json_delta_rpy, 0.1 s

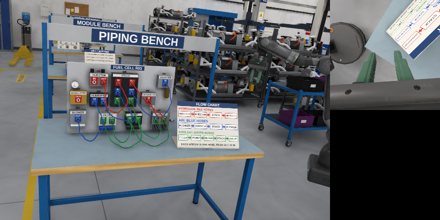R 589 32 458, 2 21 -98, 99 -10 0, 30. Base. Camera 353 1873 753, 39 -87 -30, -89 -43 11

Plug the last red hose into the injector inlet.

{"arm": {"position": {"x": -0.1, "y": 0.8, "z": 0.0}}, "base": {"forward": 1.8, "left": -2.9, "turn_left": 0.2}}
